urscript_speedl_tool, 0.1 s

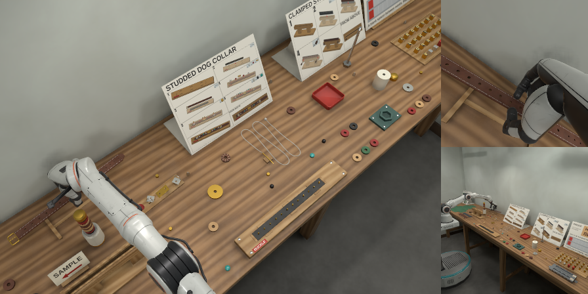R -523 1309 624, -6 99 -9, -73 2 69, 12, tips 25 42 155, 25 88 157, 9 64 90, -14 61 79, -32 59 72. Base. Camera 1361, 0 85 53, 100 0 0

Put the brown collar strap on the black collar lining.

speedl(in_tool([-0.058, -0.044, -0.101, 0.00, 0.00, 0.00]), a=5)
rq_move(255)
set_thumb([0.000, 0.000, 0.000])
set_index([0.000, 0.000, 0.000])
set_middle([0.000, 0.000, 0.000])
set_ring([0.000, 0.000, 0.000])
set_little([0.000, 0.000, 0.000])
set_base([0.000, 0.000, 0.00])
